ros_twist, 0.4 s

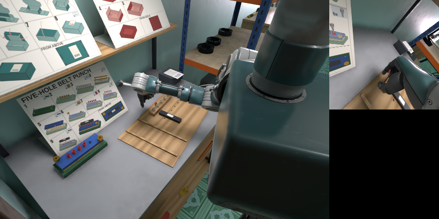R 466 -474 83, 1 0 -100, 17 -99 0, 13, tips 15 27 125, 15 67 126, 6 43 74, -10 40 66, -21 39 59. Base. Camera 141 264 736, 20 -73 -66, -96 -29 3

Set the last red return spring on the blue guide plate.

twist: {linear: {x: -0.083, y: -0.179, z: -0.035}, angular: {x: 0.00, y: 0.01, z: -0.56}}
gripper: {position: 0.013}
thumb: {thumb_x: 0.000, thumb_y: 0.000, thumb_z: 0.000}
index: {index_x: 0.000, index_y: 0.000, index_z: 0.000}
middle: {middle_x: 0.000, middle_y: 0.000, middle_z: 0.000}
ring: {ring_x: 0.000, ring_y: 0.000, ring_z: 0.000}
little: {little_x: 0.000, little_y: 0.000, little_z: 0.000}
cmd_vel: {linear: {x: 0.000, y: 0.000}, angular: {z: 0.000}}
